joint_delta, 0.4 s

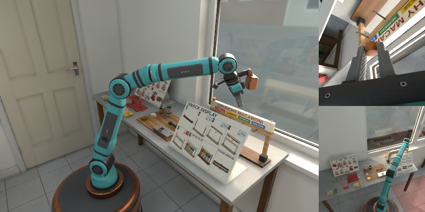R joints 30 15 65 4 77 -8, 783 -395 330, 37 -14 -92, 36 93 1, 19. Base. Camera 98 -1203 779, 27 87 -42, 95 -31 -2

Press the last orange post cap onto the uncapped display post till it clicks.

R507640317463523580481 B500500500
